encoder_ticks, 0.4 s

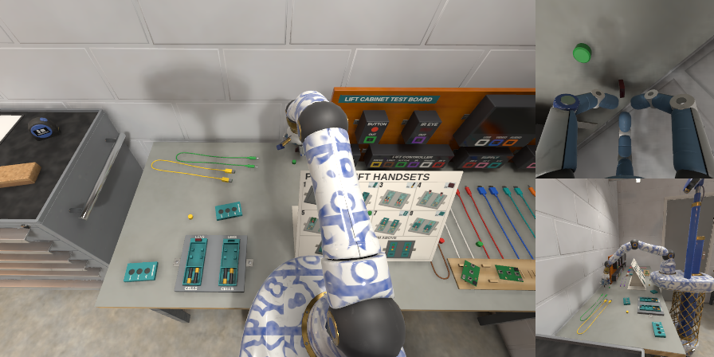R joints -9 65 -6 67 -10 32 8, 722 21 28, 31 -15 -94, 94 16 29, 20, tips 0 -18 132, 15 9 132, -15 9 132. Torso joints 580. Base. Camera 13 151 793, 58 0 -82, 0 -100 0
1944,2786,1978,2807,1930,2411,2134,20,0,-18,132,15,9,132,-15,9,132,580,0,0,2048

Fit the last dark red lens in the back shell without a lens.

1947,2804,1981,2803,1933,2403,2136,20,0,-18,132,15,9,133,-15,9,132,580,0,0,2048
